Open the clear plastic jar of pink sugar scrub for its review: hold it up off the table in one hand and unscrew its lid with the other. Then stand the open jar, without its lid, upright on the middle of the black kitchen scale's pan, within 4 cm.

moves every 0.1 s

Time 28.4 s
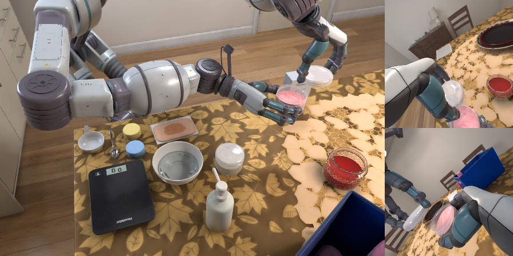C545 R564643417595526515516498401077t521508653i529605655m505605655e405618393 L585624425500600500409500458083t522494653i530391654m506390655e522583522

R448501479500483500500 L509537505t501485500
R447502478500483500500 L510545505t501488500i499509500m500504500e513522510
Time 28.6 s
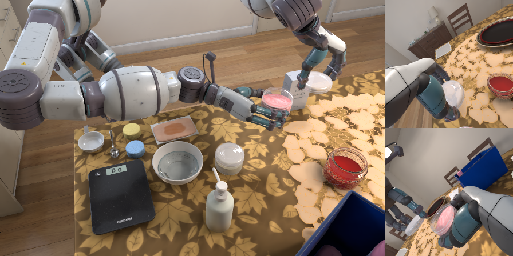C545 R553643413593526526528498404077t521508653i529605655m505605655e389616391 L586631426500600500409500458083t522494653i530391654m506391654e525587524

R447501478500483500500 L511551506t500491500i499507500m500503500e512522507
R447501478500483500500 L510552506t500494500i499505500m500502500
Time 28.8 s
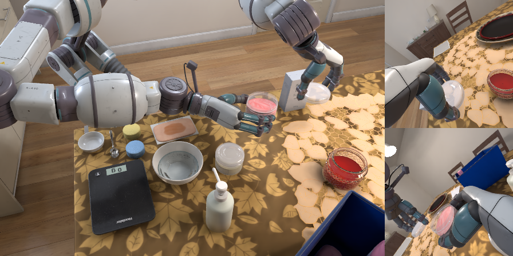C545 R542644409589526537539498408077t521508653i529605655m505605655e374615392 L589643428500600500409500458083t522494653i530391654m505391654e527592525

R448500478500482500500 L509551505t500495500i500504500m501501500
R448502477501482500500 L509553505t500496500i500503500
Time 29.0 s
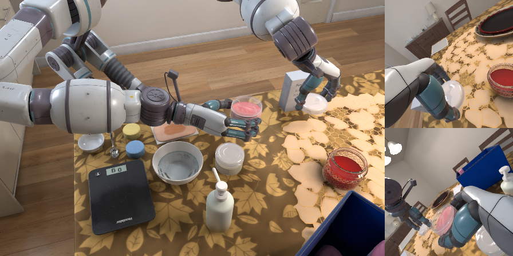C545 R531644405584526548550498414077t521508653i529605655m505605655e361614393 L591653429500600500409500458084t522495653i530391654m506391654e529598526

R448501476501483500500 L509551504t500497500
R449502476500483500500e460494511 L507549503
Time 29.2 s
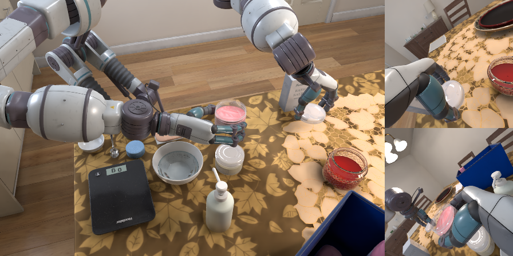C545 R523645402579526556558498419077t521508653i529605655m505605655e350614396 L592662430500600500409500458084t522495653i530390654m506390654e530605527

R449500476500485500500e466491511 L504541502i499502500m500501500
R449498475500489499500e468492512 L502532501t500497500e500522501
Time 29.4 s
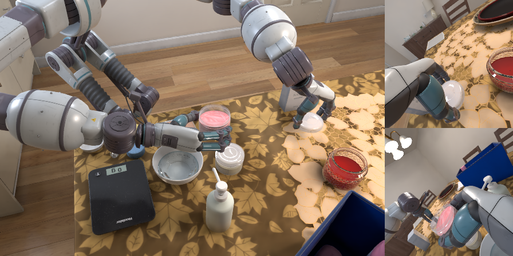C545 R509645396570526566569498428077t522508653i529605655m505605655e343612399 L594674430499600500409500458085t522495653i530390654m506390654e530610527

R448502476500494500500e466496514 L501521501m499500500
R447501475t502542494i500473496e463500517 L501513501
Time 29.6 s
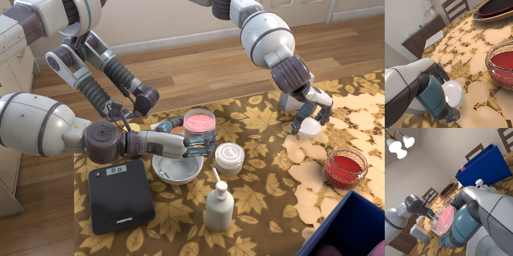C545 R498645392567526569572498431077t522508653i529605655m505605655e336611401 L594680430499600500409500458085t522496653i529390654m506390654e530614527

R446501474e463503520 L500505501
R449502476e466505519 Lm501500500
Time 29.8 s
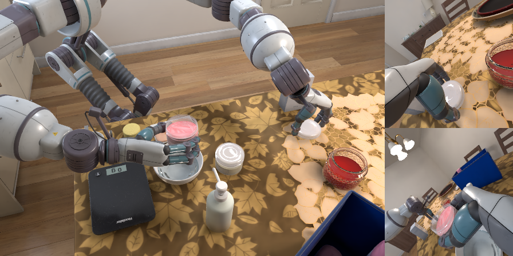C545 R487646386567526570573498431077t521508653i529605655m505605655e328611406 L594681430500600500409500458085t522495653i529390654m505390654e530615527

R450503476e470506519 L500500500
R451508475
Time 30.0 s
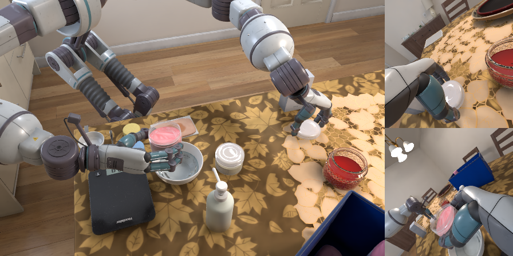C545 R476647382567526570573498431077t521508653i529604655m505605655e321612410 L594681430500600500409500458085t522495653i529390654m506390654e530615527

R452512475
R453517477 Lt500497501
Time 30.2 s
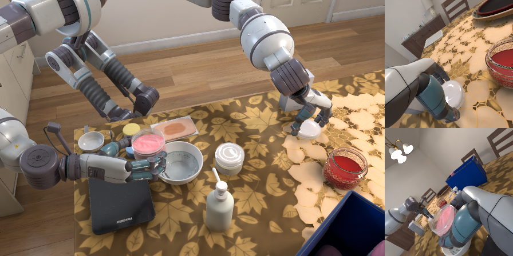C545 R468648378567526570573498431077t521508653i529604655m505605655e316614413 L594681430500600500409500458085t522495653i529390654m506390654e530615527

R456524479
R461531481 Lm500501500
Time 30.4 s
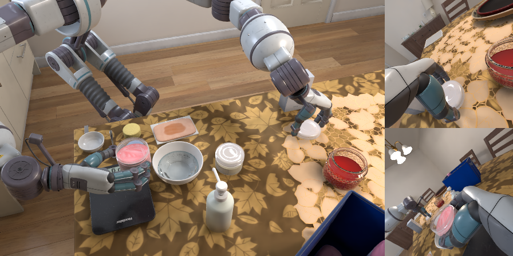C545 R456654372567526570573498431077t521508653i529604655m505605655e312615416 L594681430500600500409500458085t522496653i529390654m506390654e530615527

R470535485 Lt501493500i500505500m500502500
R478536489 Lt501488500i500508501m500503500
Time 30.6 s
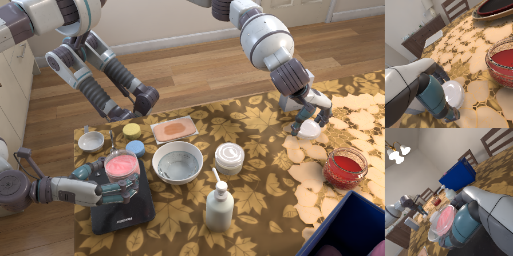C545 R449662369567526570573498431077t521508653i529604655m505605655e311616417 L594681430500600500409500458085t522495653i529390654m506390654e530615527

R486532494 Lt501483500i500511501m500505500
R491527497 Lt501485500
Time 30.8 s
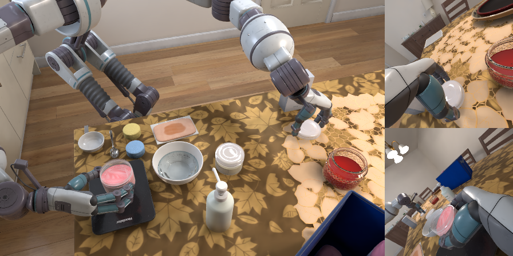C545 R446669367567526570573498431077t521508653i529604655m505605655e312617416 L594681430500600500409500458083t522494653i530391655m506391654e530615527

R496518498 Lt500488500i500509500m500504500
R498511499 Lt500489500i500508500
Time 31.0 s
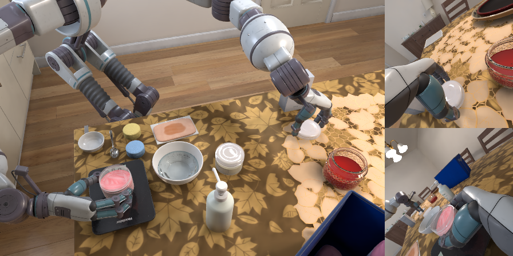C545 R444673367567526570573498431077t521508653i529604655m505605655e313617415 L594681430500600500409500458083t522494653i530391655m506391655e530615527

Lm500503500
R499501500 Lt500490501i500507500
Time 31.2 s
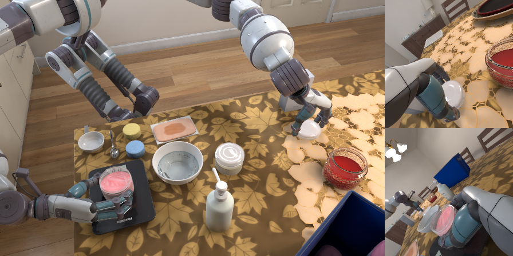C545 R444675366566526570573498432077t521508653i529604655m505605655e314617415 L594681430500600500409500458083t522494653i530391655m506391655e530615527

Lt500491501i500506500
hold
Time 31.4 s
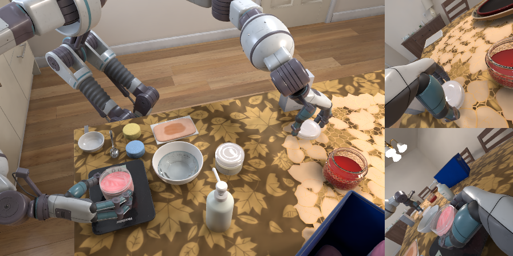C545 R444675367566526570573498432077t521508653i529604655m505605655e314617415 L594681430500600500409500458083t522495654i530391655m506391655e530615527

Lt501487500i500508500
R500502500t504542494 L500502500t501481499i500512500m500505499
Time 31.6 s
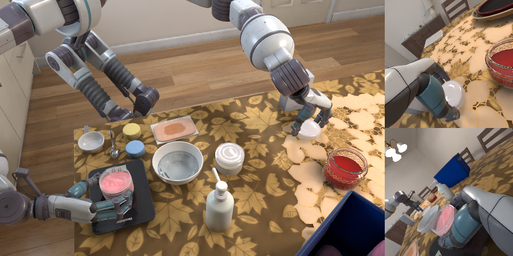C545 R444675366566526570573498432077t521508653i529604655m505605655e314617415 L594681430500600500409500458083t522494654i530391655m506391655e530615527

R500505500 L500504500t501479499i500513500m500506499
R500508500 L500508500t501481500
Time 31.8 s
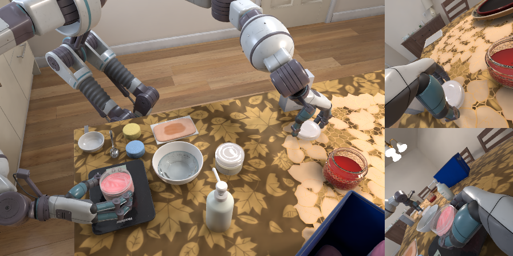C545 R444676366566527570573498432077t521508653i529604655m505605655e314617415 L594682430500600500409500458082t522494653i530391655m506391654e529615527

R500511500 L500510500t501485500i499510500m500505500
R500510500 L500510500t501488500i499509500m500504500
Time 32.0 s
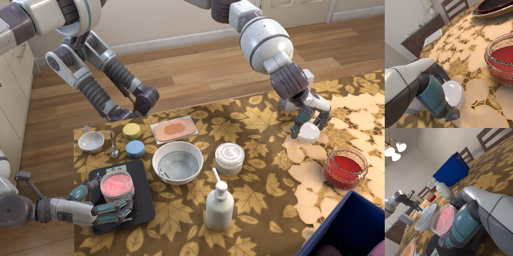C545 R444679366566526570573498432077t521508653i529604655m505605655e315617414 L594684430500600500409500458083t522494653i530391655m506391654e529616526

R500508500 L500507500t501489500i499507500m500503500
R500506500 L500505501t501490500
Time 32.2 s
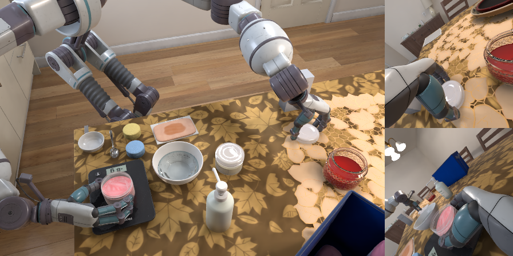C545 R444680366566526570573498432077t522507653i529604655m505605654e316617413 L594686430500600500409500458083t522494653i530391655m506391655e529617526

R500504501 L500504501t500491500i500506500m500502500
R500504501 L500503500
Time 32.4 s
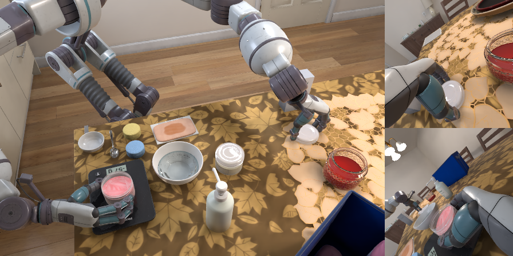C545 R444681367566526570573498432077t523507653i529604655m506605654e316617413 L594687431500600500409500458083t522494653i530391655m506391655e529618526

Lt500492500
hold
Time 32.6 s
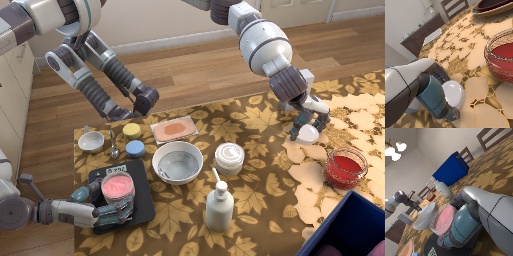C545 R444681367566526570573498432077t523507653i530604655m506604654e316617413 L594687431500600500409500458083t522495653i530391655m506391655e529618526

Li500505500
Lt500493500
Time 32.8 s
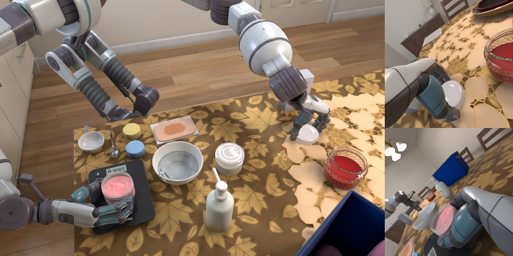C545 R444681367566526570573497432077t523507653i530604655m506604654e316617413 L594687431500600500409500458084t522494653i530391655m506391655e529618526

hold
hold
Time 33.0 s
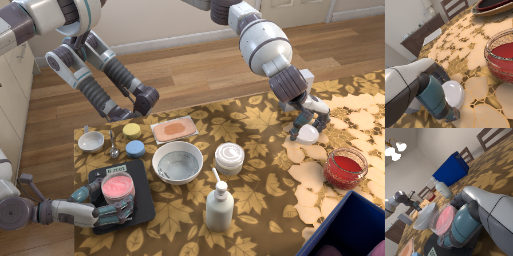C545 R444681367566526570573497432077t523507653i530604655m506604654e316617413 L594687431500600500409500458084t522495653i530391655m506391655e529618526

L500501499t500494501i500504500m500501500
Lt500495501
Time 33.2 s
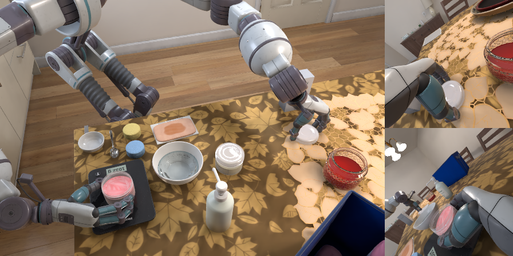C545 R444681367566526570573497432077t523507653i530604655m506604654e316617413 L594687430500600500409500458084t522495653i530391654m506391655e529618526

Li500503500
Lt500493500i499505500m500502500
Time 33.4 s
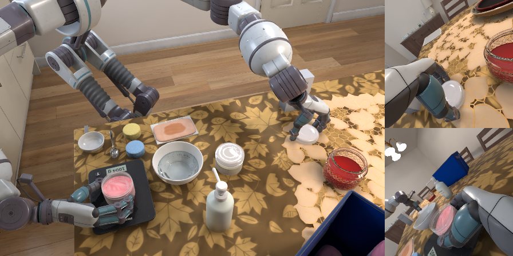C545 R444681367567526570573497432077t523507653i530604655m506604654e316617413 L594687430500600500409500458084t522495654i530390654m506390655e529618526

Rt500542494 Lt501488500i499508500m500504500
R500503500501500500500t500522499i500487499m500492499 L501502499t500494500i500504500m500502500
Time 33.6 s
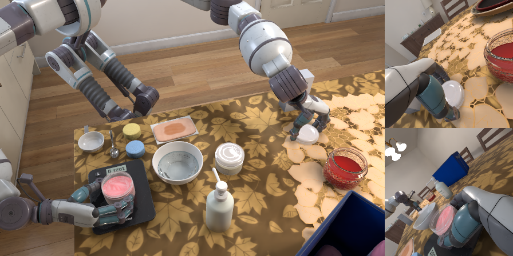C545 R444681367567526570573497432077t523507653i530604655m506604654e316617413 L594687430500600500409500458083t522494653i530390654m506390655e529618526

Rt501500500i500499500m500499500 Lt500501500i501500500m501500500
R500502500t500499500i500501500m500501500 L500502499i500499500m500499500
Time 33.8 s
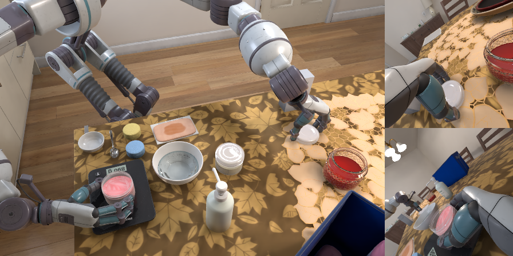C545 R444681366567526570573497432080t524505653i530605655m506605654e316617413 L594687430500600500409500458085t522495653i530390654m506390655e528618526

Lt500502500i500499500m500499500
Rt499501500i500501500m500501500 L500501500i500499500m500499500
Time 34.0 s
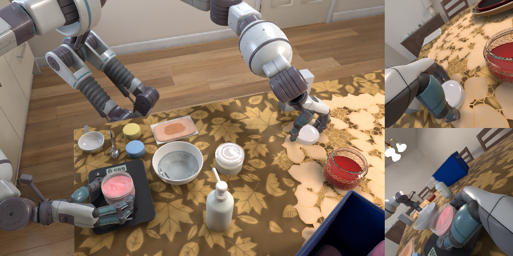C545 R444681367567526570573498432081t524504653i530606655m506605654e316617413 L594687430500600500409500458087t522496653i530389654m506389654e528618526

Rt499500500m500502500 L500500500t500502500i500499500m500499500
R500501500t499497500i500505500m499506500 L500498500t500505500i500495500m500495500
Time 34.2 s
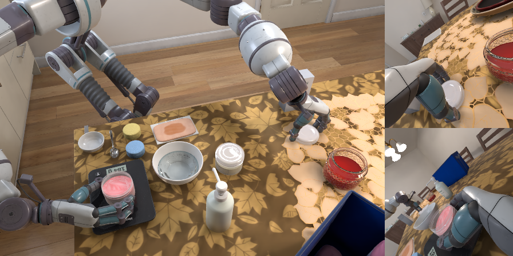C545 R444681367567526570573498432082t524504653i530607655m507606654e316617413 L594687430500600500409500458089t522497653i530388654m506388654e529618526

R500500500t498494500i500509500m499511500 L500496500t500509500i500491500m500491500
R499498499t498492500i500511500m499515500 L500491501t500509500i500491500m500490500
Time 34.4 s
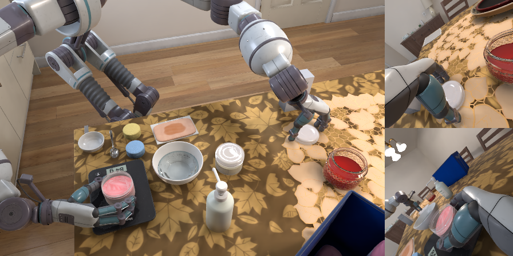C545 R444681367567526570573498432093t522500653i530613655m506613654e316617413 L594686430500600500409500458101t522503653i530381654m506382655e529618526

R498495498t499492500i500510500m499518500 L499486501t500505500m500494500
R496488495t499492500i500509500m499517499 L499479501
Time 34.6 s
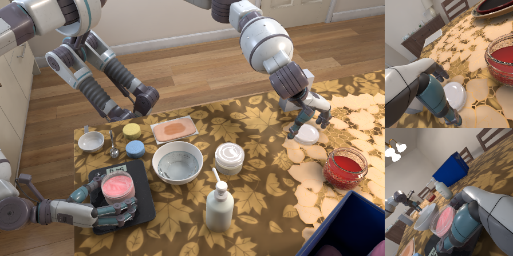C545 R444679366567526570573498432108t522494653i530620655m506625654e316617413 L594682431500600500409500458108t522506653i530378654m506378655e530616527

R493480493t500495500i500507500m500506500 L498473501
R489471489m500499500e490495506 L497468501
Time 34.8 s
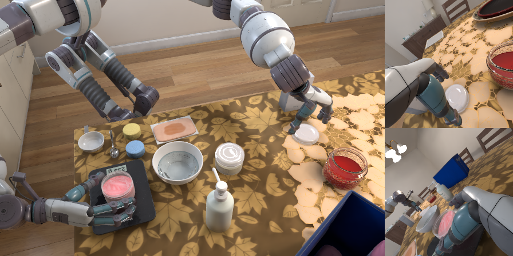C545 R442674364567526570573498432117t521490653i530625655m505629654e314617414 L593676431500600500409500458108t522506653i530378654m506378655e531614528

R486464485m500496501e489495508 L497464501e503478504
R484461483m500497500 L498463502
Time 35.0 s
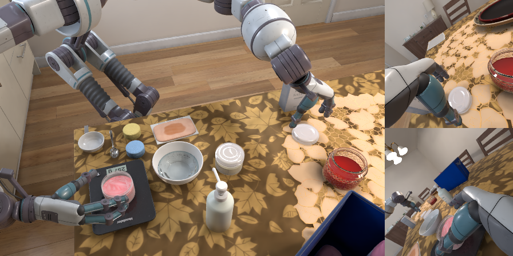C545 R439666361567526570573498431116t521490653i530626655m505627655e312616416 L593668431500600500409500458108t522506653i530378654m506378655e531610529

R483458482500499500500 L498464501
R484463484 L498473501
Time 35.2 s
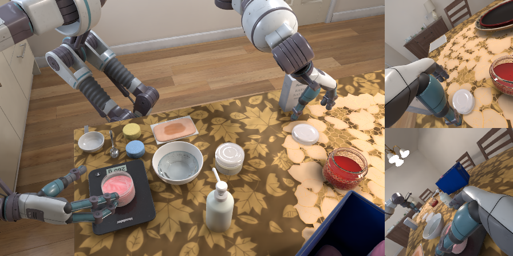C545 R436660358566526570573498432115t522490653i530626655m506626654e310616418 L592663431500600500409500458108t522506653i530378654m506378655e532605529

R488469486 L499477501
R491478489 L499484501
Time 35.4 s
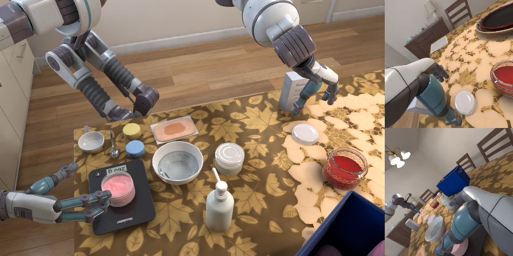C545 R433652355566526570573498432115t522490653i530626655m506625654e309615419 L592657431500600500409500458108t522506653i530378654m506378655e532603530

R494486493 L499490500
R497492496 L499495500
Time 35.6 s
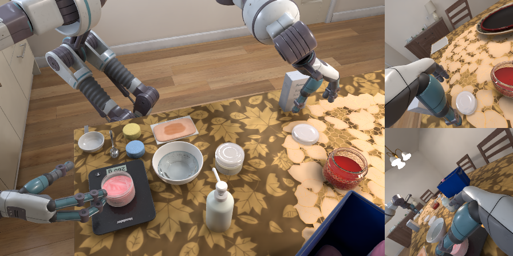C545 R431649353566526570573498432115t522490653i530626655m506625654e308615419 L592655432500600500409500458108t522506653i530378654m506378655e532602530

R499497498 L500498500
hold
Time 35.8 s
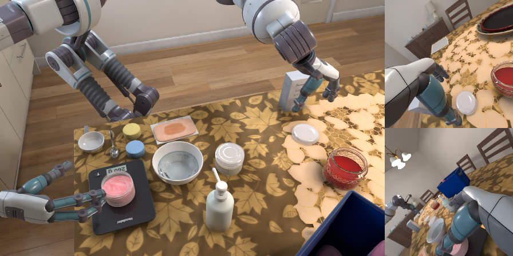C545 R431648353566526570573498432115t522490653i530626655m506625654e308615419 L592655432500600500409500458108t522506653i530378654m506378655e532601530

hold
hold
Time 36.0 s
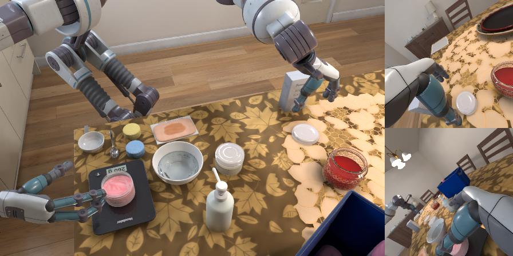C545 R431648353566526571573498432115t522490653i530626655m506625654e308615419 L592655432500600500409500458108t522506653i530378654m506378655e532601530

hold
hold
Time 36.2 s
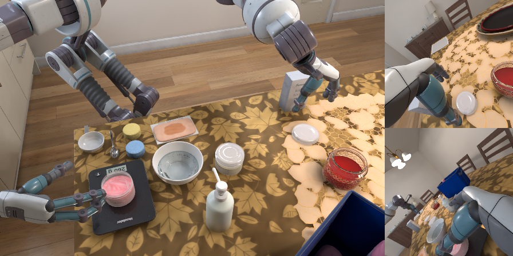C545 R431648353566526571573498432115t522490653i530626655m506625654e308615419 L592655432500600500409500458108t522506653i530378654m506378655e532601530

hold
hold
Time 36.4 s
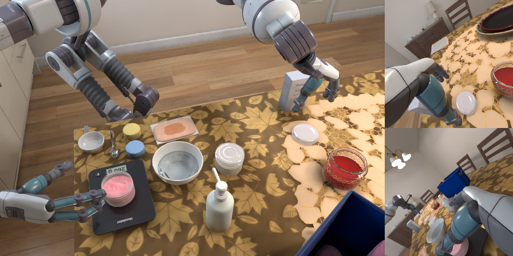C545 R431648353566526571573498432115t522490653i530626655m506625654e308615419 L592655432500600500409500458108t522506653i530378654m506378655e532601530

hold
hold
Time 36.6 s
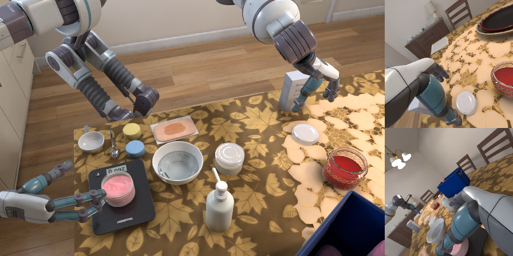C545 R431648353566526571573498432115t522490653i530626655m506625654e308615419 L592655432500600500409500458108t522506653i530378654m506378655e532601530

done
